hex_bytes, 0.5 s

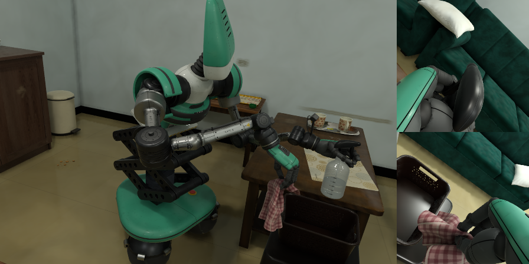R 314 502 849, 1 100 0, 91 -1 -41, 0, tips 18 49 121, 23 60 128, 3 47 123, -12 47 121, -28 49 109. L 607 475 995, 42 21 -88, -90 -4 -44, 20, tips 14 -27 124, 22 -67 125, 4 -58 124, -13 -59 121, -27 -76 109. Base. Camera 1183, 3 38 93, 100 -8 0

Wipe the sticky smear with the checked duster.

7DC7EC7FC8057E57E2FFF80080080080080080080080080080080080080080080085BAE7C257227D7840F37800800800800800800800800800800800800800800800800800800
